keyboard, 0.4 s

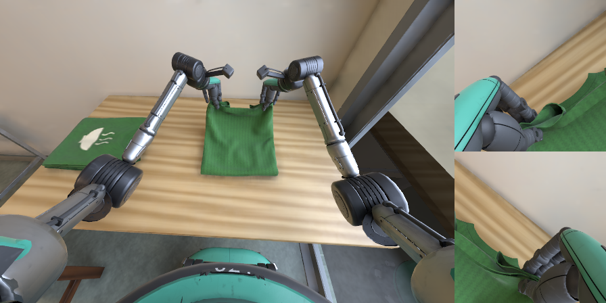R 140 359 511, -14 99 4, -13 -6 99, 0, tips 15 36 125, 21 51 126, 3 50 127, -12 47 122, -27 49 109. L -40 358 522, 14 99 3, -21 6 -98, 0, tips 15 -36 125, 21 -51 126, 4 -52 126, -12 -48 122, -28 -49 109. Base. Head 3 46. Camera 1307, 0 79 62, 100 1 0

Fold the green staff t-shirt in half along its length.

R> d1 f34 w16 k6 l1 L> f34 w16 k5 j1 x1
